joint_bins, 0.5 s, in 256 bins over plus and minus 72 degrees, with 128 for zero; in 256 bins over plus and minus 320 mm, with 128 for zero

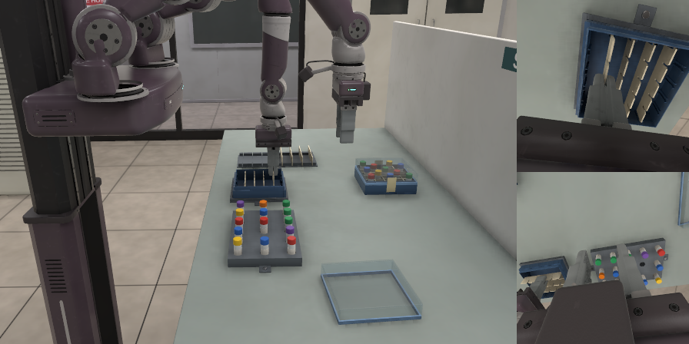R joints -12 52 -5 91 0 42 12, 525 -90 228, 0 0 -100, 0 -100 0, 36. L joints -11 62 4 117 3 -2 98, 376 128 66, -1 0 -100, -100 0 1, 1. Torso joints 879. Base. Camera 330 -1056 510, 0 94 -35, 100 -1 -1

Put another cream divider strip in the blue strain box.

128 128 128 128 128 128 128 97 128 136 130 121 126 125 130 0 128 128 128 128
